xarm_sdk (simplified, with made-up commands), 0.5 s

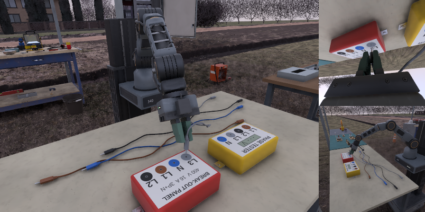R 681 -251 956, 51 -14 -85, 25 97 -1, 11. Base. Camera 995 -531 1231, -76 50 -40, 56 83 -3
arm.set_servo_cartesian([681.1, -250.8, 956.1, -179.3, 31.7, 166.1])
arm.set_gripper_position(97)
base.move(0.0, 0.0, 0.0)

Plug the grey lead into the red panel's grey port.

arm.set_servo_cartesian([681.5, -251.0, 950.3, -179.9, 32.1, 165.6])
arm.set_gripper_position(0)
base.move(0.2, 0.0, 0.0)
